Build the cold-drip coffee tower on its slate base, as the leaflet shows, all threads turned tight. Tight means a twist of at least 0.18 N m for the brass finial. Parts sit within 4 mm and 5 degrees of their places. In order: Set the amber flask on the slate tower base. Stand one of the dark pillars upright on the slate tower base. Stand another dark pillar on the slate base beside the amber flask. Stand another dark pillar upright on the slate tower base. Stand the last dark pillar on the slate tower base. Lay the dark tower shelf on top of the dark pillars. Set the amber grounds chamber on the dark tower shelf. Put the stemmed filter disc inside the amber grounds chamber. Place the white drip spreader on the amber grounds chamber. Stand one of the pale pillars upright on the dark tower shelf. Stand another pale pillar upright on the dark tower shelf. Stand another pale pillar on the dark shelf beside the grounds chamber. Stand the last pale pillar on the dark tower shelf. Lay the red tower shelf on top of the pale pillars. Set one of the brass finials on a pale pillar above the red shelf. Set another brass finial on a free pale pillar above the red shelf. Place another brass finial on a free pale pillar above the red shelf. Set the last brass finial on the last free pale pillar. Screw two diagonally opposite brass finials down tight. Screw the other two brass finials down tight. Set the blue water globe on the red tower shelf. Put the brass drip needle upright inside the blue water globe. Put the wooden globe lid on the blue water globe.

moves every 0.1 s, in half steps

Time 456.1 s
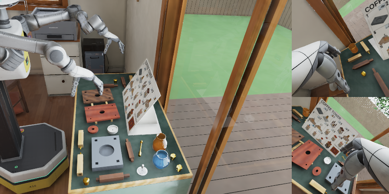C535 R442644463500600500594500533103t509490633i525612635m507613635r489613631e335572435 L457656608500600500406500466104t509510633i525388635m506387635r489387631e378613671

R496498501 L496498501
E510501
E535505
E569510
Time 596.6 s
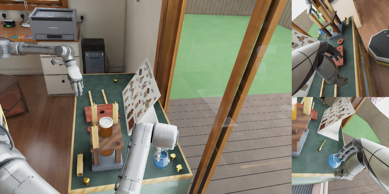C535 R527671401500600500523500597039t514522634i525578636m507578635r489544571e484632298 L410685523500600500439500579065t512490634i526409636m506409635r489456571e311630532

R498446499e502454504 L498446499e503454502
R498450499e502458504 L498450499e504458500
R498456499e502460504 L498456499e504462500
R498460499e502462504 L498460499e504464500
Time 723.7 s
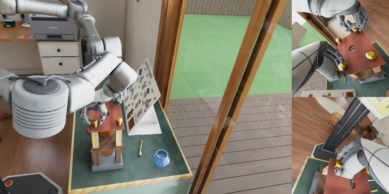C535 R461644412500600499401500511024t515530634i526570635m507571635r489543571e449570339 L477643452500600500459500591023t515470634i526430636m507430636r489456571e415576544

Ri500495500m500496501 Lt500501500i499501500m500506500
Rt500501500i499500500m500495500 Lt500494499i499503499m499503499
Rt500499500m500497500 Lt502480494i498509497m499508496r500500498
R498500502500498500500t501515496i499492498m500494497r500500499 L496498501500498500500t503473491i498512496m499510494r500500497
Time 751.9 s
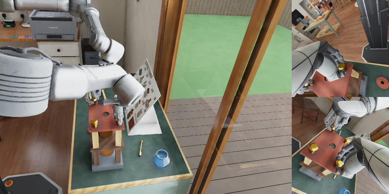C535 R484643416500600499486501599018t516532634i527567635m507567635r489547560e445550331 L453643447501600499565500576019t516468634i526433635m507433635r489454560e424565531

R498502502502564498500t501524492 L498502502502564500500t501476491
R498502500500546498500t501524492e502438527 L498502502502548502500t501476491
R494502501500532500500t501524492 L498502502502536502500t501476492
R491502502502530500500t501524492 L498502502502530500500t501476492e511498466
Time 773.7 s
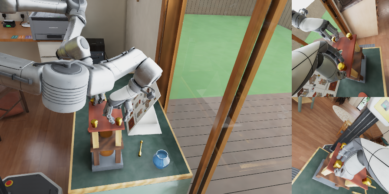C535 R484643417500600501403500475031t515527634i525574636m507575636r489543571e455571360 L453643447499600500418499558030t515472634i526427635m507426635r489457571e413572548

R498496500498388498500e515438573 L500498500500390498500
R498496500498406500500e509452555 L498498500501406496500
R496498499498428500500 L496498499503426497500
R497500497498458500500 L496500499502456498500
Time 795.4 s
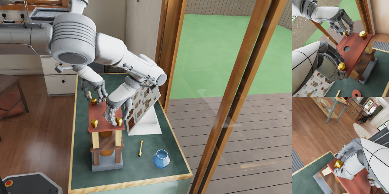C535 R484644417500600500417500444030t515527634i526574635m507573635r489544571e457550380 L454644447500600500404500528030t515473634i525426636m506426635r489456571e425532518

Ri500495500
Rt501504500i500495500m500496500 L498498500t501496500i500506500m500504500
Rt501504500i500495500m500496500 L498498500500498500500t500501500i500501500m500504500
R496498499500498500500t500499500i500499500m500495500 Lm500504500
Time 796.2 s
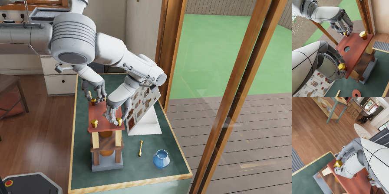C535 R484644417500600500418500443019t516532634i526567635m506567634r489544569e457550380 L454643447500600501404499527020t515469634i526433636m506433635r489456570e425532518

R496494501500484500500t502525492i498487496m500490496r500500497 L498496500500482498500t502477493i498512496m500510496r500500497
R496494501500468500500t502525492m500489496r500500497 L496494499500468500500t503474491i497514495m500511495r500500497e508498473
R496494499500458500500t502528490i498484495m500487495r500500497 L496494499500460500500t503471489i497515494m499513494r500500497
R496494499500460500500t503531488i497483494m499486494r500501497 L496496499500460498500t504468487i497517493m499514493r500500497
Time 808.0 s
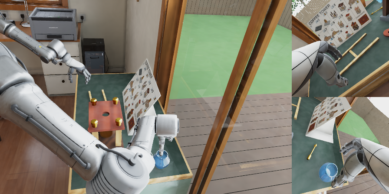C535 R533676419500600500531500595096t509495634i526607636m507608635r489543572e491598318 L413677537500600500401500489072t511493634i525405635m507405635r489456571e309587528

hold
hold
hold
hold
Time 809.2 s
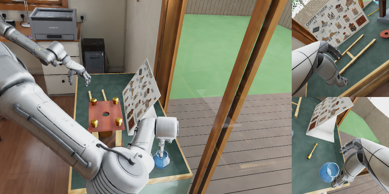C535 R533680419500600500531500595096t509495634i526607636m507608635r489543572e491600319 L415679530500600500400500491072t511493634i525405635m507405635r489456571e309590526

R500554490499498498500 L548524399500516500500
R499550493 L555528382500520500500
R499536498 L558528376502524499500
R499516498 L559530373502524499500e574548478
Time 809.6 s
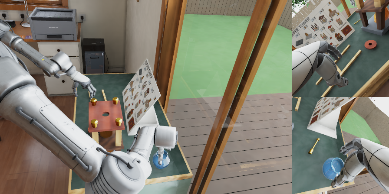C535 R534690418500600500530500595096t509495634i526607636m507608635r489543572e490605321 L427685506500600500400500506072t511493634i525405635m507405635r489456571e319601522

L560530372500526500500e582544475
R497498500 L560530372499524498500e584544468
L557532375499522498500e582546462
L549532394500518500500e572544459
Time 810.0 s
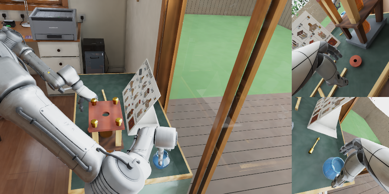C535 R534690418501600500530500595096t509495634i526607636m507608635r489543572e489606321 L440692480500600500403500523072t511493634i525405635m507405635r489456571e336611516

L539536414500514500500e559540459
L522538447499508498500
L509536475
L499522496
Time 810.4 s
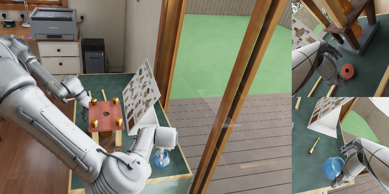C535 R534690418501600500530500595096t509495634i526607636m507608635r489543572e489606321 L445700470500600500404500528072t511493634i525405635m507405635r489456571e344618509

hold
hold
L497498500
R497500500i500499500m500498500
R497514500t501503500i500496500m500495500
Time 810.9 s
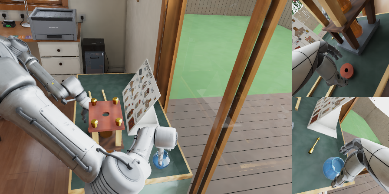C535 R534690418501600500530500595096t509495634i526607636m507607635r489543572e489606321 L445700470500600500404500527072t511493634i525405635m507405635r489456571e344619508

R497532500
R497538500t501503500i500496500m500495500
R498536501t501503500i500496500m500495500
R497526500t501503500i500496500m500495500
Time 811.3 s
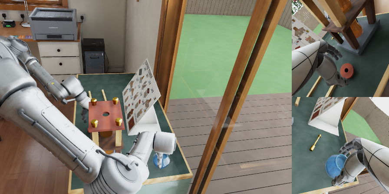C535 R534698418500600500530500595085t510499634i526601636m507601635r489543572e488610324 L445700470500600500404500527072t511493634i525405635m507405635r489456571e344619508

R497516500t501503500i500496500m500495500
Rt501503500i500496500m500495500
Rt501503500i500496500m500495500
R498498497t501503500i500496500m500501500
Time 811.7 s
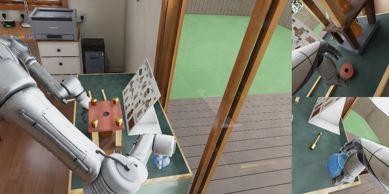C535 R534700418501600500530500595076t511503634i526596636m507596635r489543572e488612325 L445700470500600500404500527072t511493634i525405635m507405635r489456571e344619508

Rt500499500i500496500m500501500
Ri500496500
R497498500t500504500i500499500m500498500
Rt501513500i499496500m500494499r500501497
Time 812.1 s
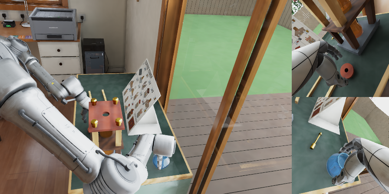C535 R534700418501600500530500595075t511503634i526593636m507596635r489543571e488612325 L445700470500600500404500527072t511493634i525405635m507405635r489456571e344619508

R497496500t501520500i499492500m500490499r500500497
R497486500t501520499i499490500m500490499r500500497
R496472501500498500500t501521499i499488500m500489499r500500497
R491454507500492500500t500520499r500500497
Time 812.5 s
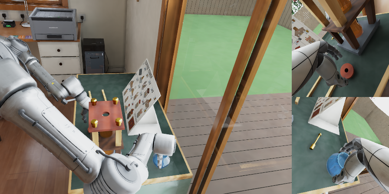C535 R534698417501600500530500595071t511506634i526593636m507595635r489544568e488610324 L445700470500600500404500527072t511493634i525405635m507405635r489456571e344619508

R482436516501484502500t500520499r500500497
R472412526500470500500t500520499i499489499r500501497
R461394535500456500500t500520499r500501497
R453382541500446500500t500521499r500501497
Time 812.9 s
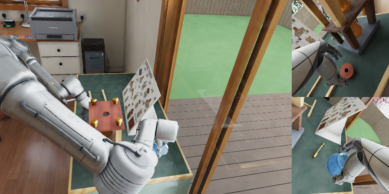C535 R529682423501600500510500599071t511506634i526593636m507594635r489544564e495597323 L445700470500600500404500527072t511493634i525405635m507405635r489456571e344619508

R449378542498438501500t500521499r500501497
R443380541500432503500t500521499
R438384538500430503500t500521499r500501499
R432390533500428503500t500521499r500501499
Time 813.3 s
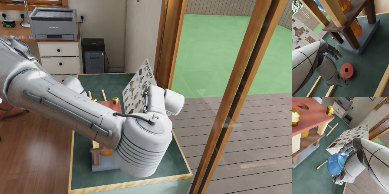C535 R518659431501600500465500594071t511506634i526593635m507594635r489546561e503581329 L445700470500600500404500527072t511493634i525405635m507405635r489456571e344619508

R425394528500428503500t500521499
R419400522500428503500t500521499
R412404520498428501500t500521499
R403410515498430501500t500521499
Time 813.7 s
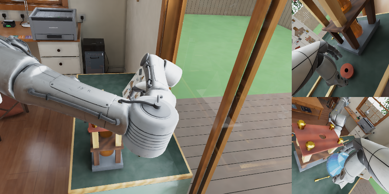C535 R503639435501600500424501565071t511506634i526593635m507594635r489546560e506576337 L445700470500600500404500527072t511493634i525405635m507405635r489456571e344619508

R391416506500432503500t500521499
R381440491500436503500t500521499
R379464477498442501500t499521499
R395498475498454501500t499521499
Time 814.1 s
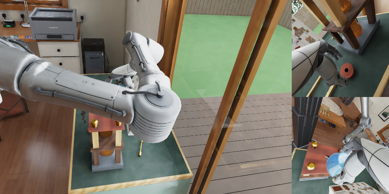C535 R480626434501600500403501524071t511506634i526593635m507594635r489546560e508575345 L445700470500600500404500527072t511493634i525405635m507405635r489456571e344619508

R420524478500466503500t499521499
R453538486500478503500t499521499
R479536493498488501500t499521499
R492522499t499521499
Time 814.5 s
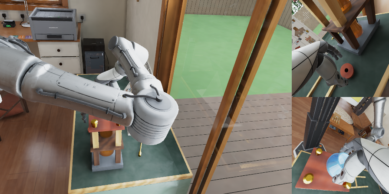C535 R469633431500600500400500507071t511506634i526593635m507594635r489546560e508580348 L445700470500600500404500527072t511493634i525405635m507405635r489456571e344619508

R496506501500498500500t499521499
Rt499521499
Rt499521499
R496498498t499521499
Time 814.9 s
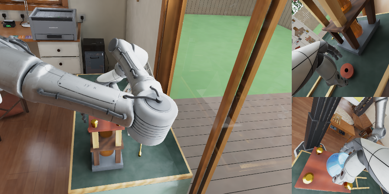C535 R469634431500600500400500506071t511506634i526593635m507594635r489546560e508581348 L445700470500600500404500527072t511493634i525405635m507405635r489456571e344619508

R496502498503500500500t499521499
R494506499t499521499
R494508499t499521499
R494510499t499521499
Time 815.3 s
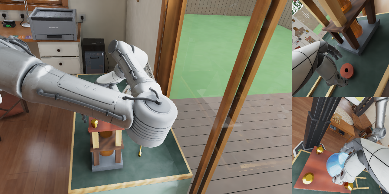C535 R469635431500600501400500506071t511506634i526593635m507594635r489546560e507582348 L445700470500600500404500527072t511493634i525405635m507405635r489456571e344619508

R496510498t499521499
R497510500t498521499
R497508500502500499500t498521499
R497508500t498521499
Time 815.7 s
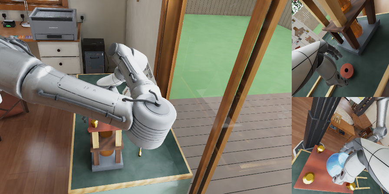C535 R469638431500600501400500506071t511506634i526593635m507594635r489546560e507584348 L445700470500600500404500527072t511493634i525405635m507405635r489456571e344619508

R496508498t498521499
Rt498521499
Rt498521499
R497500500t498521499
Rt498521499
Rt498517499i499492500m500492499
Rt499506500i500497500m500497500
Rt500499500i500501500m500501500
hold
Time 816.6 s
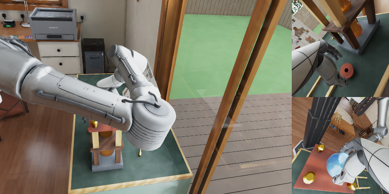C535 R469639431500600502400500506074t511504634i526594635m507595635r489546560e507584347 L445700470500600500404500527072t511493634i525405635m507405635r489456571e344619508

Ri500501500m500501500
Rt500499500i500501500m500501500
Rt500498500i500503500m500503500
Rt499494500i500508500m500507500r500499503
Rt499491500i500511500m500510500r500499506
Rt499494500r500499507
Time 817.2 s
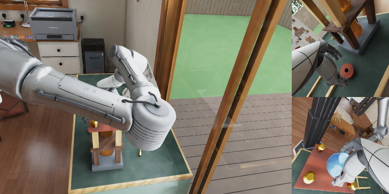C535 R469640431500600501400500506089t510497634i526602635m507603635r489545563e507584347 L445700470500600500404500527072t511493634i525405635m507405635r489456571e344619508

Rt500498500i499504500r500499506
Rr500499505
Rr500499504
hold
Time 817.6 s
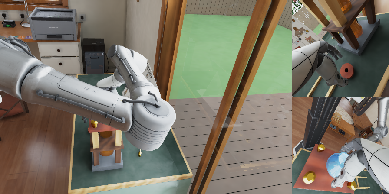C535 R469639431500600502400500506095t510495634i525606635m507607635r489544571e507584347 L445700470500600500404500527072t511493634i525405635m507405635r489456571e344619508

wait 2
R497496500r500500501
R496478498
R498454501498502501500
R520436512490512510500
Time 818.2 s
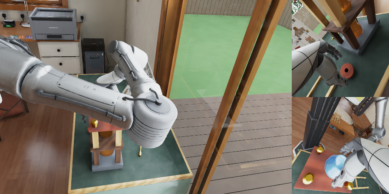C535 R469633431499600501400499507095t510495634i525606635m507607635r489544572e507582347 L445700470500600500404500527072t511493634i525405635m507405635r489456571e344619508

R546430527477524523500
R569444533467534533500
R582466530461540538500
R582500515458544537500
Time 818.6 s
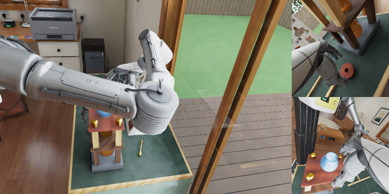C535 R483624437473594481408481534095t510495634i525606635m507607635r489544572e509579355 L445700471500600500404500527072t511493634i525405635m507405635r489456571e344619508

R573530496460542536500
R562550482460542536500e495528519
R552558475458544537500
R542564473460544536500
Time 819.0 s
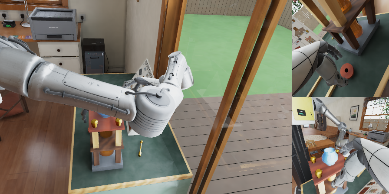C535 R495633433440574469431473567095t510495634i525606635m507607635r489544572e508584358 L445700470500600500404500527072t511493634i525405635m507405635r489456571e344619508

R535570470461542538500
R529572465461542538500
R523574462458542537500
R517580457460542536500
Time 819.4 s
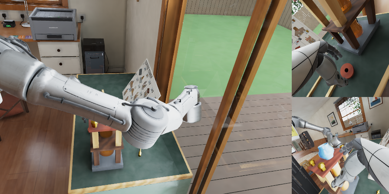C535 R501647426414545474463481591095t510495634i525606635m507607635r489544572e505595358 L445700470500600500404500527072t511493634i525405635m507405635r489456571e344619508

R507584454461542535500
R491580456466536531500e470562478
R475568461471530528500e465564464
R462544474481520518500e466552456
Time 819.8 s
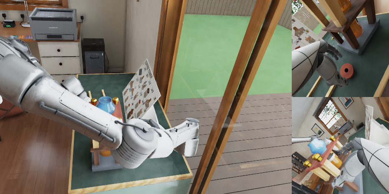C535 R498662418402519490489498599095t510495634i525606635m507607635r489544572e498607351 L445700470500600500404500527072t511493634i525405635m507405635r489456571e344619508

R459520486491510507500e474532460
R469504496497504502500e487516480
Re495508496
hold
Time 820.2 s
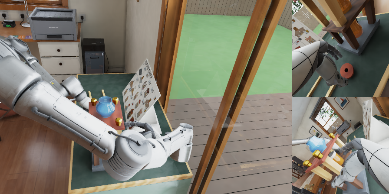C535 R494664417402517492492500600095t510495634i525606635m507607635r489544572e495611345 L445700470500600500404500527072t511493634i525405635m507405635r489456571e344619508

hold
R502508506507492492500i500499500m500498500
R507518512515484486500t501504500i500495500m500495500
R510524520523476477500t501507500i500492500m500492500
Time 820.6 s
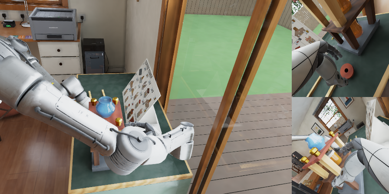C535 R495667419404524487485494599089t510498634i525603636m507603635r489544572e495612350 L445700470500600500404500527072t511493634i525405635m507405635r489456571e344619508

R514528525528468471500t502509500i500490500m500490500
R515530526533462464500t502510500i500490500m500489500
R512530526538458461500t502510500i500490500m500489500
R510528523539456459500t502510500i500490500m500489500
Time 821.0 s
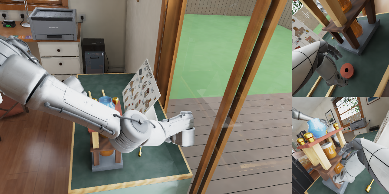C535 R500675424419551472457478587063t512510634i525590636m507589635r489544572e495613369 L445700471500600500404500527072t511493634i525405635m507405635r489456571e344619508

R509526518539456459500t502510500i500489500m500489500
R508526517539456459500t502510500i500489500m500489500
R509526518539458459500t502510500i500489500m500490500e504488522
R508526517539458459500t502509500i500495500m500495500e506490505
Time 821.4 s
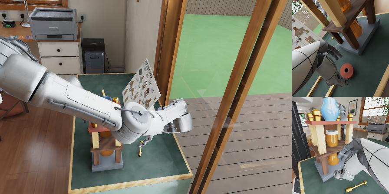C535 R504683427447579470426474562037t514522634i525576636m507576635r489544572e495612376 L445700470500600500404500527072t511493634i525405635m507405635r489456571e344619508

R509526515539458459500t500501500i500499500m500499500
R508530514539458459500t500504499i500496499m500496499r500500499
R508534514539458459500t500499500i500498500m500499500
R508540514538458461500t501504500i500498500m500498500
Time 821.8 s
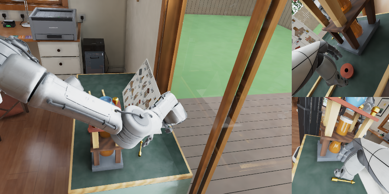C535 R507691431480597484406485530032t514525634i525573635m507573635r489544571e496612372 L445700470500600500404500527072t511493634i525405635m507405635r489456571e344619508

R510548513536460462500t500505500i500498500m500498500
R506558508528470471500t500500501i501500500m500499500
R502562503518482481500t500501500i500499500
R498554501510492490500i500501500m500501500
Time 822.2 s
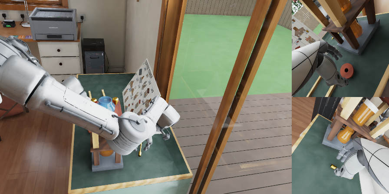C535 R510703433500600499400500509028t515528634i526572635m507572635r489544571e493616369 L445700470500600500404500527072t511493634i525405635m507405635r489456571e344619508

R496542501t500501500
R497522500
hold
hold
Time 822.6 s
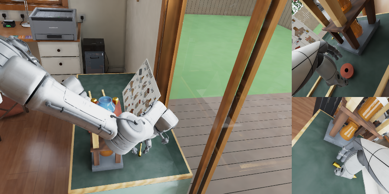C535 R510708434500600500400500509028t515528634i525573635m507573635r489544571e491618372 L445700470500600500404500527072t511493634i525405635m507405635r489456571e344619508

hold
R496506498t500502500i500499500m500499500
R496516498t501506500i500495500m500496500
R496516498
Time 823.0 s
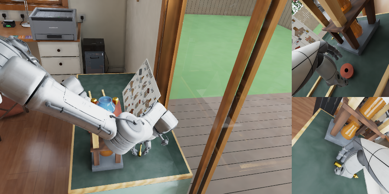C535 R510710433500600500400500509022t515532634i526570635m507571635r489544571e491619372 L445700470500600500404500527072t511493634i525405635m507405635r489456571e344619508

R496508498t501505500i500495500m500496500
R496502498500502500500t501505500i500495500m500496500
Ri500495500m500496500
R496502498t501506500i500495500m500496500
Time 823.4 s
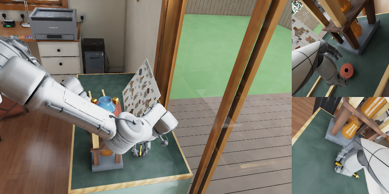C535 R510711433501600500400501510013t516535635i526564635m507566635r489544571e490619373 L445700470500600500404500527072t511493634i525405635m507405635r489456571e344619508

Rt501506500i500495500m500496500
Rt501507499i500499500m500496500
Rt501504499i500498500m501500500
Rt501510497i499496499m500498499
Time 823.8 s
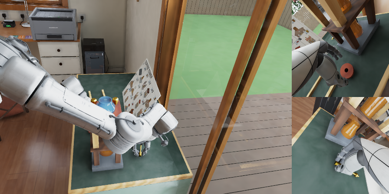C535 R510711433501600500401501510011t516536635i526563636m507564636r489544571e490619373 L445700470500600500404500527072t511493634i525405635m507405635r489456571e344619508

Rt502516494i498492497m500495497r500500497
Rt502520493i498490496m499492496
R496500498t502519493r500500497
R497488500t502519494r500500497
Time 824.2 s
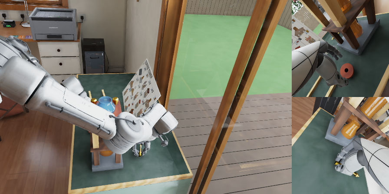C535 R510711433500600500400500510008t517538634i526562636m507563635r489544568e490619373 L445700470500600500404500527072t511493634i525405635m507405635r489456571e344619508

R496472501498500501500t502518494r500500497
R495446504498510507500t502518494r500500497e519478488
R495420509496522511500t502518494r500501497e524470482
R493390518492538522500t502518494r500501497e525464480
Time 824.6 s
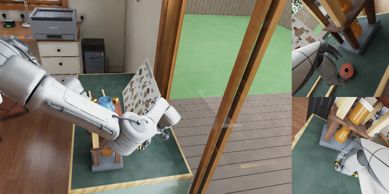C535 R509698435495600498402495520008t517538635i526562636m507563635r489544563e494615369 L445700470500600500404500527072t511493634i525405635m507405635r489456571e344619508

R492372522486550531500t502518494r500501497e525462483
R492366522481556540500t502518494r500501498e525460486
R490370520477558546500t502518494
R486374518475554550500t501518493r500502499
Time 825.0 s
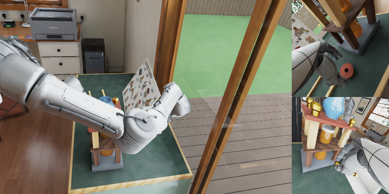C535 R507671439465593491422476558008t517538635i526562636m507563635r489546561e499607363 L445700470500600500404500527072t511493634i525405635m507405635r489456571e344619508

R484378515473550554500t501518493
R479382512470546556500t501518494
R473386508467540559500t501518494
R466386506465534560500t501518494e510478480
